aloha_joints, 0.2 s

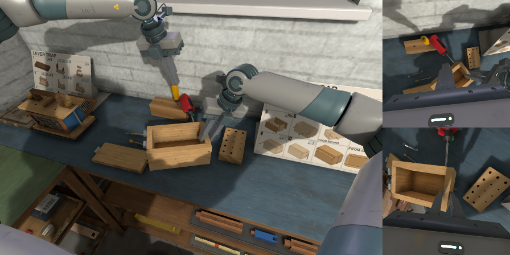R joints 89 35 -90 105 98 -71 43, 584 -62 126, -3 35 -94, 43 -84 -33, 23. L joints 117 26 -106 93 -73 72 -118, 674 77 284, 21 -16 -96, -4 -99 15, 0. Torso joints 712. Base. Camera 131 -166 636, 67 24 -70, 30 -95 -4
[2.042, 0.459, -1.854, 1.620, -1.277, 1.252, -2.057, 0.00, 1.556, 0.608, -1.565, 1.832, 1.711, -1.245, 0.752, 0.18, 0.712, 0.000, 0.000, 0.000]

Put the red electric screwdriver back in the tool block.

[2.042, 0.460, -1.854, 1.622, -1.277, 1.251, -2.056, 0.00, 1.532, 0.660, -1.557, 1.867, 1.714, -1.225, 0.727, 0.00, 0.712, 0.000, 0.000, 0.000]
